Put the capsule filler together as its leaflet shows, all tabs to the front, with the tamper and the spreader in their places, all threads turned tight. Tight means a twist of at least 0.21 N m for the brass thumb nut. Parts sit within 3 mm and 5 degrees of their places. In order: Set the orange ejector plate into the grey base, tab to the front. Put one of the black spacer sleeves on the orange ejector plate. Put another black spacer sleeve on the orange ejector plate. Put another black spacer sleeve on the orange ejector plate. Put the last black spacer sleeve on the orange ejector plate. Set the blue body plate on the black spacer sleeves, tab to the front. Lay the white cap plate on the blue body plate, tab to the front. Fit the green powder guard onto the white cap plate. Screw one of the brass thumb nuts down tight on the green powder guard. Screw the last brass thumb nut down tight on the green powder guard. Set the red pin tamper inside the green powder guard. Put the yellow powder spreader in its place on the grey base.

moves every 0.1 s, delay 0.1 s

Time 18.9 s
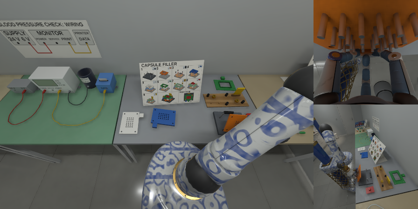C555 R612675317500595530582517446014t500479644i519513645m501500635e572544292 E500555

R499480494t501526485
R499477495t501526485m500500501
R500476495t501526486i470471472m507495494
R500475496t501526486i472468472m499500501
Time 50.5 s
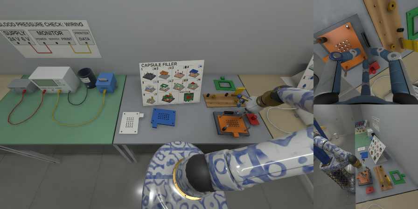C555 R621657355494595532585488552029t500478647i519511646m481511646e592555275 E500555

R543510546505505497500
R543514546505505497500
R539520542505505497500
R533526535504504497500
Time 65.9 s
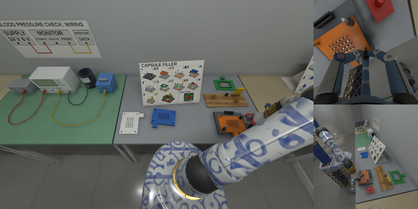C555 R631667329506599511548506413013t500485646i512507646m487507646e580548287 E500555

R499519500
R499518500
R500513500
R500507500
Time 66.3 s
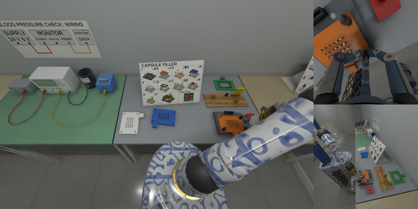C555 R630674329506599510548506413013t500485646i512507646m487507646e583551289 E500555

R500503500
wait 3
Rt500503499i496498498m505497498
Rt500501500i499500500m501500500
Rt500499500i501500500m499500500
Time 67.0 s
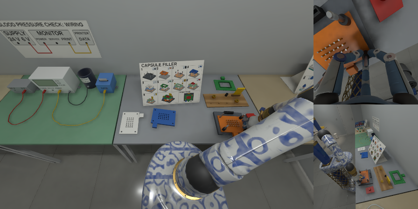C555 R631675329506599511548506413013t500485646i512507646m487507646e584552289 E500555

Rt500498500i501501500m499501500
Rt500498499i502501499m498501499
Rt500497500i502501500m498501500
Rt500495500i505503500m495503500
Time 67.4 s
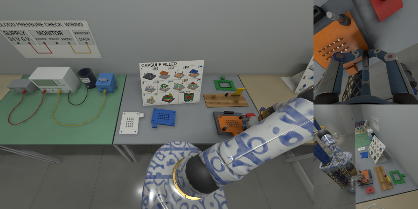C555 R631675329506599511548506413017t500483646i514508646m485508647e584552289 E500555

hold
hold
Rt500499501
R500494500t500499501i501501501
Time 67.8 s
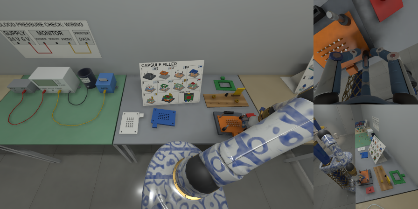C555 R631675329506599511548506413027t500478646i518510646m481511647e584552289 E500555

R500485500
R500470501500499500500e487487490
R499454504499498499500e480481488
R498454518499495498500
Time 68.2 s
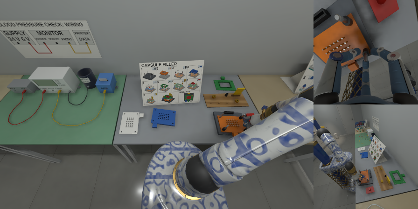C555 R631669329506599511549506413029t500477647i520511647m481511647e581549287 E500555

R497469539499492495500
R497489556499488493500
R496503561499485492500
R496511561499483490500
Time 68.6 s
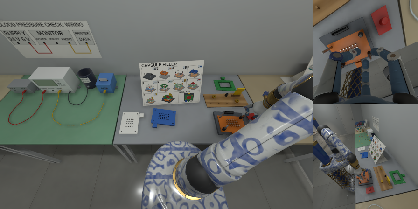C555 R630656342511599510558502419029t500477647i520511647m480511647e575546291 E500555

R496516560500483489500
R495518560501482489500e500522534
R495519560502481489500e500524533
R496519559502482489500e498525533
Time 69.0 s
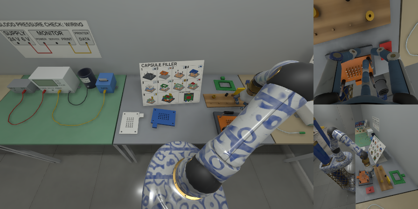C555 R628661367522597513576491435029t500477647i520511647m481511647e575554306 E500555

R496519559503484490500
R496518556503486492500
R496516549503488493500
R498513539503492495500
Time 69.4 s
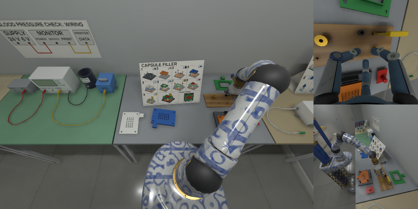C555 R627669392530593521587482454029t500477647i520511647m481511647e574566320 E500555

R499509527502495497500
R500505514
R500502505501499499500
hold
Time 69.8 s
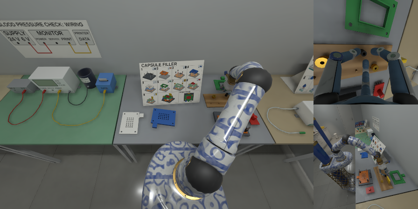C555 R626673404533591526590479461029t500477647i520511647m481511647e574574326 E500555

hold
hold
hold
R503503497
R505508495
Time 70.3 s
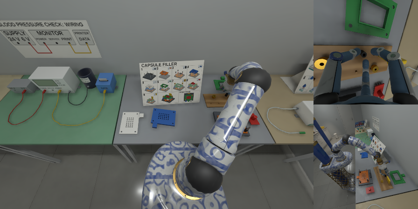C555 R626673404533591526590479461029t500477647i520511647m481511647e574574326 E500555

R505513495
R503515497
R501514499
R500511500
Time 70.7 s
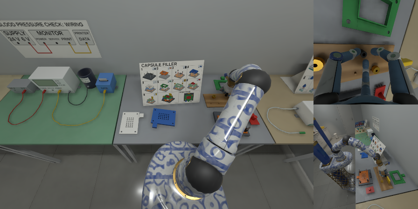C555 R628678403533591526590479461029t500477647i520511647m481511647e575576327 E500555

R500506500
hold
hold
hold
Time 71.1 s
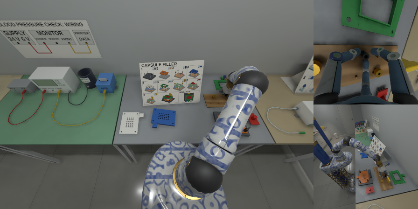C555 R628681403533591526590479461029t500477647i520511647m481511647e575578328 E500555

Rt500506500i495497500m505497500
hold
Rt500506500i495497500m505497500
Rt500506500i494497500m505497500
Rt500506500i495497500m505497500
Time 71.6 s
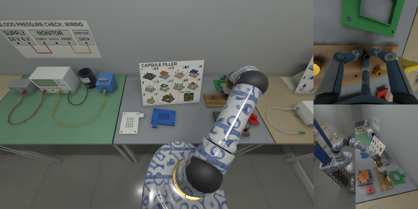C555 R628681403533591526590479461017t500484647i515509647m485508647e575578328 E500555

Rt500502499i497498499m502499499
Rt500505497i492495495m507496496
Rt500509495i487492492m512493492
Rt500511494i486492491m515491491
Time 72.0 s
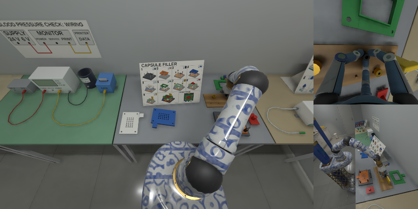C555 R628681403533591526590479461014t500486647i512507647m486508647e575578328 E500555

Ri487493492
R500494500i488494493
R499485499m513492492
R494475489500503501500
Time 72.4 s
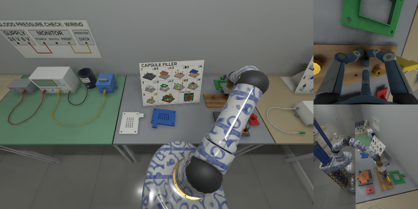C555 R628680402533591526590479461012t500486646i512506646m487508646e575577328 E500555

R485468473499507502500e488463482
R477468459498512504500i488495494m514491492
R473473452497514505500
R471477449496516506500
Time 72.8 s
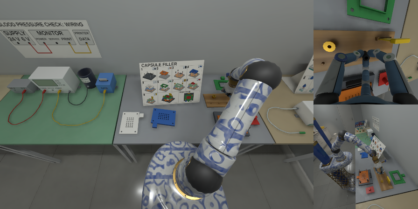C555 R621667390533592522585481451012t500486646i511507646m487507646e570564321 E500555

R470480448496518507500
R471482447496518507500
R471484446497517507500
R472487449497515506500e484475470
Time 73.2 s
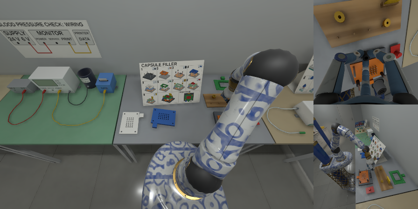C555 R609660369529595511573486433012t500486646i511507646m486507646e560549311 E500555

R474492453498513505500
R480500463498509504500
R487506478498505503500
R494507490
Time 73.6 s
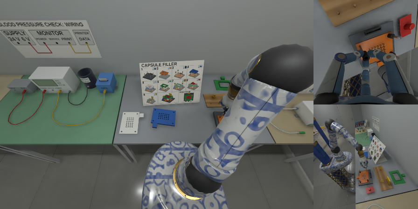C555 R600657351524597505562488423012t500486646i511507646m486507646e554540300 E500555

hold
hold
hold
hold
hold
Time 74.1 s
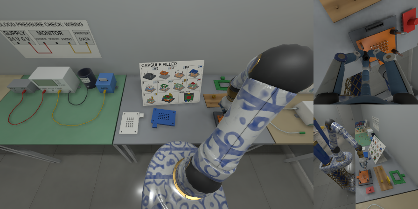C555 R599659350523597503562488422012t500486646i511507646m486507646e554540300 E500555

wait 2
R500502503
R501503505499500499500t499510495i489495495m514490492
R501503507498500499500
R501503507498500499500
R501504505t499510495m515490491
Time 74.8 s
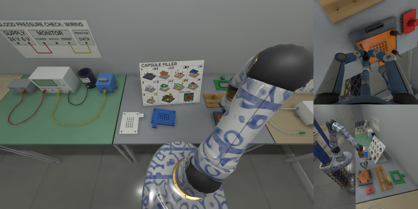C555 R599660351524597502562486422012t500486646i511507646m486507647e554541302 E500555

R500504502
R500504500
R500506500
R500511500
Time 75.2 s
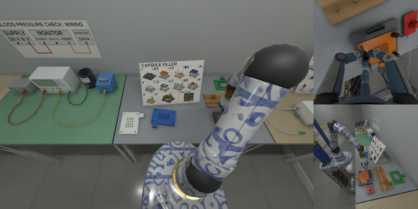C555 R599662353524597501561485422012t500486646i511507646m486507647e554542304 E500555

R500516500
R500519500
R500519500
R500518500
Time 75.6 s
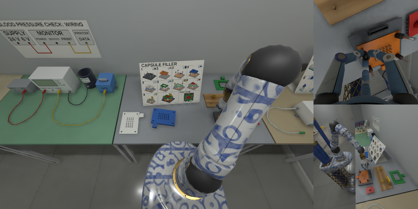C555 R599668352524597501561485422012t500487646i511507646m486507647e555545308 E500555

R499517500
R499514501
R500508501t499510495i490495495m515491491
R500503500
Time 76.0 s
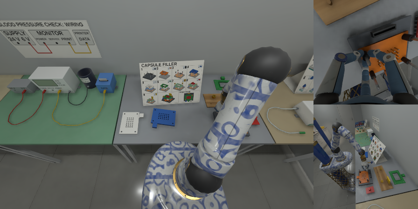C555 R599675352524597501561485422012t500487646i511507646m486507647e556548312 E500555

hold
hold
Rt499507496i493496496m512493493
Rt500503499i498499499m504497498
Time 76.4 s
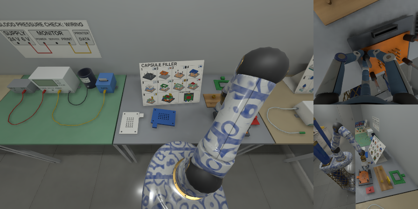C555 R599676353524597501561485422012t500487646i511507646m486507647e557549313 E500555

Rt500499500i500501500m499500500
Rt500499500i501501500m499500500
Rt500498500i501501500m499501500
Rt500498500i502501500m498501500
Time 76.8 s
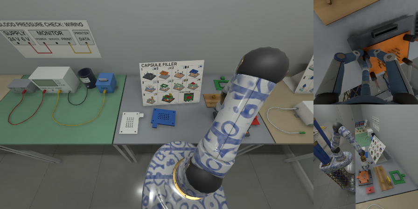C555 R599676353524597501561485422016t500485646i513508647m485509647e557549313 E500555

Rt500495500i505503500m495502500
Rt500489500i510505500m491505500
Rt500489500i510505500
hold
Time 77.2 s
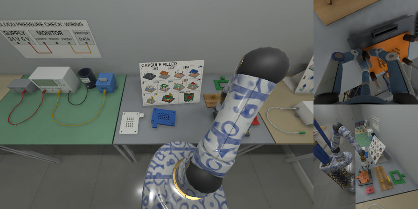C555 R599675353524597501561486422027t500479647i518511646m480511647e557549313 E500555

hold
hold
R500498500
R500489500
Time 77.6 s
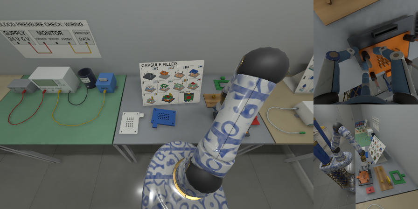C555 R599676353524597501561486422041t500472646i524514647m475514647e557549313 E500555

R498477500500499500500
R491464499499496500500e492481474
R481457497499492500500
R463471494498483501500
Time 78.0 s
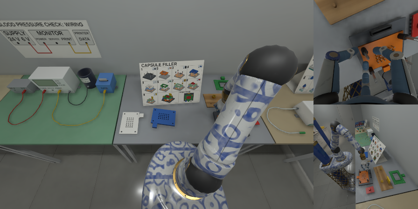C555 R598667352524597501563485424041t500472646i524514647m475514647e555544307 E500555

R445489493498474501500
R436503492497467501500
R435508491496463501500
R435511491495459501500
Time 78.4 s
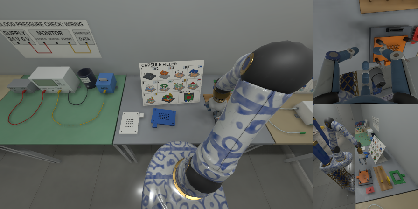C555 R578660350523597507584484449041t500472646i525514647m475514647e546537296 E500555

R437512492496457500500
R437512491496455500500
R437512491496455499500
R439511492496456499500e490501505
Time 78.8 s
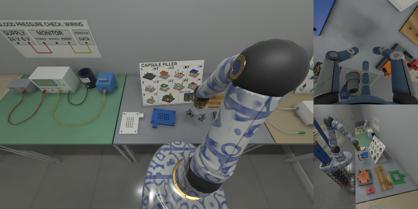C555 R552664346517598513598481507041t500472646i525514647m475514647e539535294 E500555

R438512492496455498500e489502508
R437512491497455498500
R435513490498457498500
R436512491498460498500
